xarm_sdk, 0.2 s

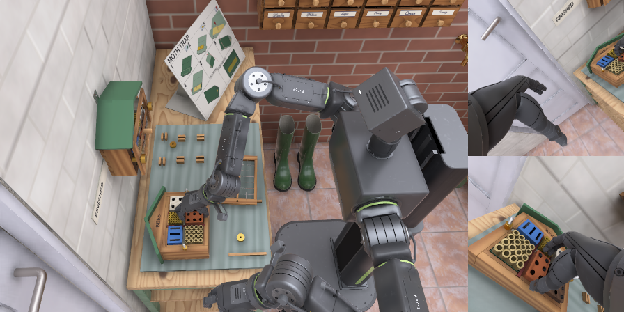R 555 44 905, 1 -3 -100, 100 -1 1, 58, tips 12 3 104, 20 72 106, 5 75 105, -9 36 47, -19 35 43. L 447 352 1139, 0 0 -100, -100 0 0, 81, tips 13 11 103, 20 -89 104, 6 -90 105, -8 -34 56, -18 -33 50. Base. Camera 457 539 1953, -3 -56 -83, -100 4 1
right.set_servo_cartesian([555.4, 44.1, 905.1, 179.6, 1.5, 89.6])
right.set_gripper_position(614)
right.move_thumb(11.8, 2.6, 104.5)
right.move_index(19.7, 72.3, 105.7)
right.move_middle(5.5, 74.5, 105.3)
right.move_ring(-8.8, 35.9, 47.5)
right.move_little(-18.6, 34.6, 43.0)
left.set_servo_cartesian([446.9, 352.5, 1138.7, 179.9, -0.1, -90.0])
left.set_gripper_position(850)
left.move_thumb(12.7, 10.6, 103.2)
left.move_index(19.7, -89.0, 104.3)
left.move_middle(5.5, -89.5, 105.2)
left.move_ring(-8.4, -33.9, 55.5)
left.move_little(-17.9, -32.5, 50.2)
base.move(0.0, 0.0, 0.0)

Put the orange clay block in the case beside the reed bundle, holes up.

right.set_servo_cartesian([552.1, 39.3, 908.4, 179.7, 1.5, 89.7])
right.set_gripper_position(645)
right.move_thumb(11.8, 2.1, 104.4)
right.move_index(19.8, 76.9, 105.6)
right.move_middle(5.5, 75.9, 105.4)
right.move_ring(-8.8, 36.0, 47.7)
right.move_little(-18.6, 34.6, 44.0)
left.set_servo_cartesian([446.9, 352.3, 1138.8, 179.8, -0.1, -90.0])
left.move_thumb(12.6, 10.3, 103.3)
left.move_index(19.7, -89.0, 104.2)
left.move_middle(5.6, -89.5, 105.3)
left.move_ring(-8.2, -33.8, 56.3)
left.move_little(-17.3, -32.6, 50.6)
base.move(0.0, -0.1, 0.0)
